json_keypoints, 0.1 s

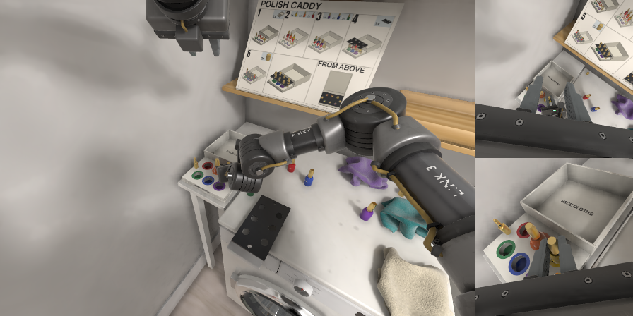R 647 -1 71, 80 20 -57, 24 -97 0, 15. L 565 38 469, 78 -8 -63, -11 -99 -1, 35. Base. Head -3 41. Camera 134 -4 563, 75 -4 -66, -5 -100 0
{"right": {"points": [551.2, -24.8, 139.2, 643.1, 15.8, 71.2, 651.5, -18.0, 71.3]}, "left": {"points": [472.3, 46.9, 544.1, 562.4, 10.2, 468.7, 568.2, 64.9, 469.1]}, "base": [0.0, 0.0, 0.000], "head": [-0.052, 0.720]}

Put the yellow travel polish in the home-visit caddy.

{"right": {"points": [551.0, -25.0, 136.4, 643.4, 13.8, 68.5, 650.8, -16.1, 68.6]}, "left": {"points": [472.2, 46.7, 544.1, 562.4, 10.0, 468.7, 568.2, 64.7, 469.1]}, "head": [-0.051, 0.719]}
